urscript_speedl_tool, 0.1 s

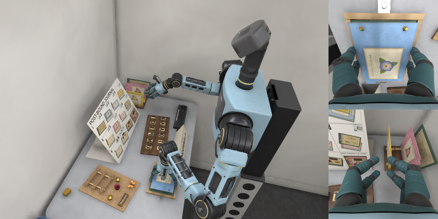R -18 926 1252, -74 64 19, 20 -6 98, 16, tips 19 -16 131, 19 16 131, -19 16 131, -19 -16 131. L 97 1050 708, 1 100 -2, -98 1 19, 112, tips 19 64 131, 19 -64 131, -19 -64 131, -19 64 131. Base. Camera 1083, 6 64 76, 100 -9 0

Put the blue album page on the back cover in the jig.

speedl(in_tool([0.000, 0.000, 0.000, 0.00, 0.00, 0.00]), a=5) # right
rq_move(219) # right
set_thumb([0.000, 0.000, 0.000]) # right
set_index([0.000, 0.000, 0.000]) # right
set_middle([0.000, 0.000, 0.000]) # right
set_ring([0.000, 0.000, 0.000]) # right
speedl(in_tool([0.013, 0.005, 0.002, 0.00, 0.00, 0.00]), a=5) # left
rq_move(33) # left
set_thumb([0.000, 0.000, 0.000]) # left
set_index([0.000, 0.000, 0.000]) # left
set_middle([0.000, 0.000, 0.000]) # left
set_ring([0.000, 0.000, 0.000]) # left
set_base([0.000, 0.000, 0.00])
